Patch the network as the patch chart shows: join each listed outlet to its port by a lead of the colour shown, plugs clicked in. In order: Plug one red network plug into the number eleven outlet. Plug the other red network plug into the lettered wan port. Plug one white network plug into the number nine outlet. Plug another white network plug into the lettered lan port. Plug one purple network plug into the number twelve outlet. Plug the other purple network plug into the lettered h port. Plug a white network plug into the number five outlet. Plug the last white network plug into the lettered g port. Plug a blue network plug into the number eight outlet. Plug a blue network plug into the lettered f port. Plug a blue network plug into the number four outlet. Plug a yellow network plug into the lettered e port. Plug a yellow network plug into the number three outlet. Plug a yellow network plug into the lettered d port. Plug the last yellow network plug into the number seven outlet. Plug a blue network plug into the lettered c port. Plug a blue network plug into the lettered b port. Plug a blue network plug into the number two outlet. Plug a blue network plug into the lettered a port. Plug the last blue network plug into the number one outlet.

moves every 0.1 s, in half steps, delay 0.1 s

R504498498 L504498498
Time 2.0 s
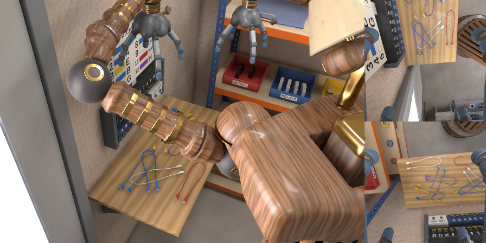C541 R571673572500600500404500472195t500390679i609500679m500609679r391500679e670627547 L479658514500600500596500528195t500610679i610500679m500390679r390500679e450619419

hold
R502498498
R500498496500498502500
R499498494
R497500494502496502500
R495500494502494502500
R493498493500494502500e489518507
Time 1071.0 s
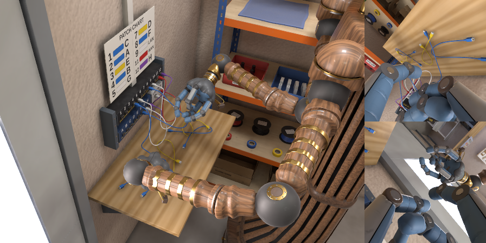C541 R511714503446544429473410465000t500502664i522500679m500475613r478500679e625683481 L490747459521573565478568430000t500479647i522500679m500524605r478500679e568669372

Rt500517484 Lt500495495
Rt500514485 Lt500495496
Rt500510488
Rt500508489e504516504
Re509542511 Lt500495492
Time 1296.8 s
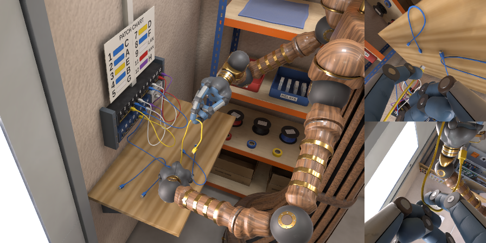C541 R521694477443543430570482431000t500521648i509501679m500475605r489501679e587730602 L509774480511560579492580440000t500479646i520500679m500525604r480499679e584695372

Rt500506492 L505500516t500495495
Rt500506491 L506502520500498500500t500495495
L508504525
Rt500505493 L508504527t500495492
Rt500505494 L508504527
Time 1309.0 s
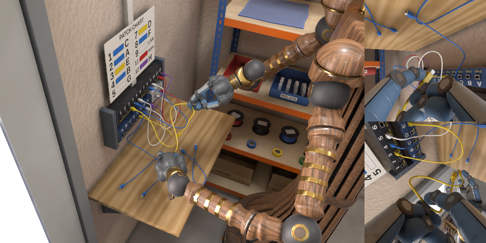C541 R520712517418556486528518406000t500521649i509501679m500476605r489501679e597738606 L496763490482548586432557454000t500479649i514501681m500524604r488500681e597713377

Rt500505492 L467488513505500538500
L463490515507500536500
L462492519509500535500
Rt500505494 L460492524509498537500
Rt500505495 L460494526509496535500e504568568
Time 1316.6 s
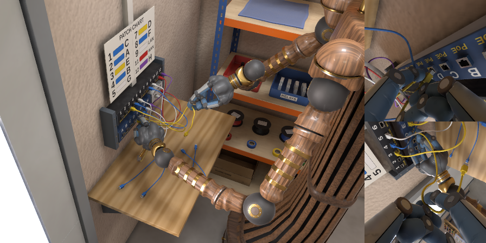C541 R520712517418556486528518406000t500521647i509501679m500476604r489501679e597738606 L464758540457513589412515456000t500479647i514500680m500524605r487500680e579741416

Rt500505496 L504500504503500508500i486499493r515502492
hold
Rt500505492 L504498504500500502500
Lt500495495i495500498r505499498
Lt500495496i492501496r507498497
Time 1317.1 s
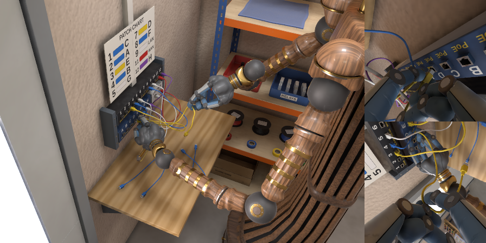C541 R520712517418556486528518406000t500521647i509501679m500476605r489501679e597738606 L464758540457510590411511456000t500479647i513500680m500525604r487501680e581744419

Rt500505493 Lt500495495i489501495r510498496
Lt500494492i487501494r511498496
Rt500505494 Li486501493r512498494
Rt500505495 Li484501491r515499492
Rt500505496
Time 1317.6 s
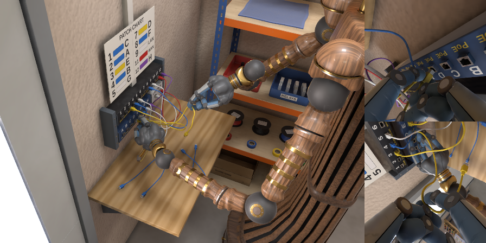C541 R520712517418556486528518406000t500521647i509501679m500475604r489501679e597738606 L464758540457510590411511456000t500479646i513500681m500524605r487499681e581744419

Rt500505496
hold
Rt500505492
L502496500500502500500
L502496500500504502500
Rt500505493 L500498500501506508500
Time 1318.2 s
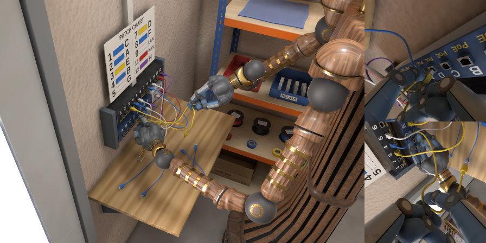C541 R520712517418556486528518406000t500521647i509501679m500476605r489501679e597738606 L464758540457511590411511456000t500479647i513500681m500525604r487500681e581744419

L502500502503506512500
Rt500505494 L502502500503506516500
Rt500505495 L502504500503510516500i495501497r505500496
Rt500505496 L500502498503516512500t500495493i493501495
L496502496503520508500t500495494i491501495r506500496
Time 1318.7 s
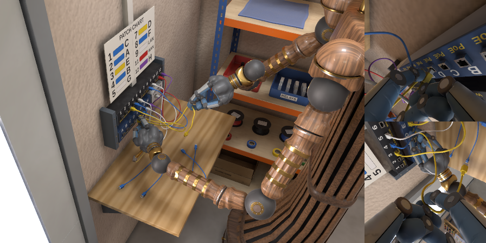C541 R521712517418556486528518406000t500521647i509501679m500475604r489501679e597738606 L464759540463504593407502463000t500479646i513500681m500524604r487500681e583748426

L496500496500520504500i488501493r511500494
Rt500505491 L496498498500518500500t500495495i486501492r515500492
Rt500505492 L496496498500514498500t500495495i485501492
Rt500505492 L498496500500508498500
hold
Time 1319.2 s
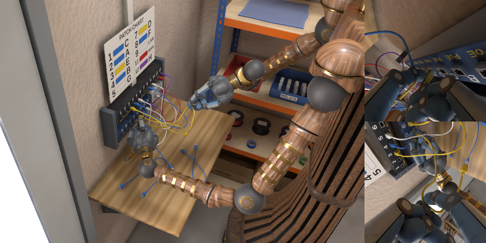C541 R520712517418556486528518406000t500521646i509501679m500476604r489501679e597738606 L463759539479502598402500479000t500479648i512499680m500525604r486499680e572743428

Rt500505494
hold
Rt500505495
Rt500505496
L500498502
L498498502
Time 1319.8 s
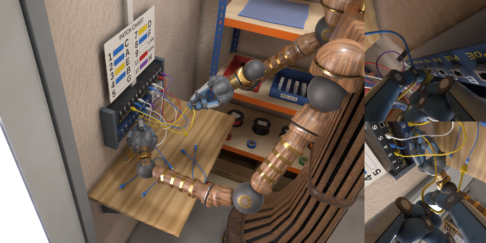C541 R520712517418556486528518406000t500521648i509501679m500475604r489501679e597738606 L463759539481502598402500481000t500479648i512499680m500524605r486500680e571742428

Rt500505491 L496498502i498501499r504501498
Rt500505492 L496500502498498502500t500495494i496503498r508502497
Rt500505492 L496500504t500495495i494505497r512504495
L498498504500498500500i491506496r512505495
L500498502t500494491i488506494r514505493
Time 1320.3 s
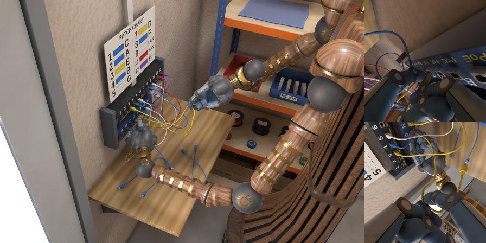C541 R521712517418556486528518406000t500521646i509501679m500476604r489501679e597738606 L462759539480502598402499480000t500479648i513500680m500524605r486499681e571742428

Rt500505494 L500498502500498500500t500495492i487504494r516505491
Rt500505495 Lt500495492i486501493
Rt500505496
Rt500505496
hold
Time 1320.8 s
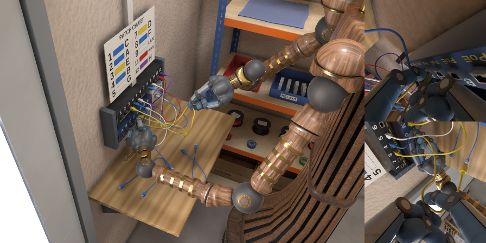C541 R521712517418556486528518406000t500521648i509501679m500475604r489501679e597738606 L462759539479502598402500479000t500479646i513502681m500524604r487501681e571742428

Rt500505491 L502500502502498500500
Rt500505492 L502500504504496502500
Rt500505492 L502502504506496503500
L502502502508496503500
L500502504508494503500t500495493i497498498r504499498
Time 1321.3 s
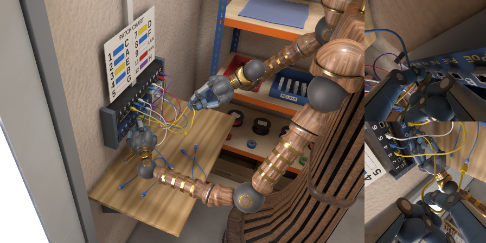C541 R521712517418556486528518406000t500521646i509501679m500476604r489501679e597738606 L462759539478500597403499478000t500479647i513502681m500525604r487501681e573744430

Rt500505494 L500500504506492501500t500495492i495496496r507498495
Rt500505495 L500498504502494500500i493495496r508498495
Rt500505496 L502496504498496498500t500495494i490496494r511499494
Rt500505496 L502496504496498498500i487498493r515502492
L504496502496498498500t500495495i485500492r516504491
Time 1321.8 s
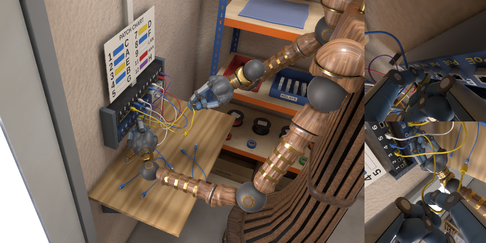C541 R520712517418556486528518406000t500521648i509501679m500475604r489501679e597738606 L461760539473496596404499473000t500479645i513498680m500525604r486497680e576747432

Rt500505491 Lt500495495i485502492r516507491
Rt500505492
Rt500505492
hold
L500498502498500500500
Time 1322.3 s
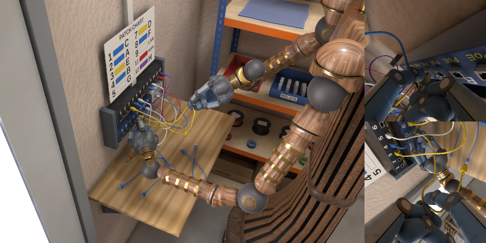C541 R521712517418556486528518406000t500521646i509501679m500476604r489501679e597738606 L461759539472498596404499472000t500479647i513500680m500524605r487500680e576747431

Rt500505494
Rt500505495 L500498500496500500500
Rt500505496 L500496500494500501500
Rt500505496 L500496502494500503500i496500499r505500498
L500496502494500505500i494501498r508499497
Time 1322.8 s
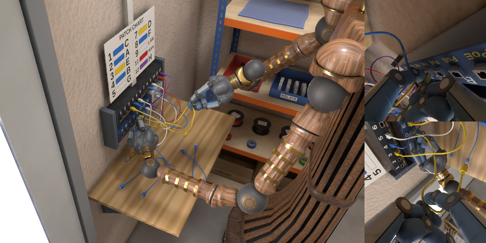C541 R521712517418556486528518406000t500521648i509501679m500475604r489501679e597738606 L461759539472500596404498472000t500479647i513500680m500524604r487500680e576746429

Rt500505491 L500498502t500495494i491502496r512500495
Rt500505492 Lt500495495i488503494r514501494
Rt500505492 L500498502502500500500t500495495i485504491r516502491
Li484505491r516503491
hold
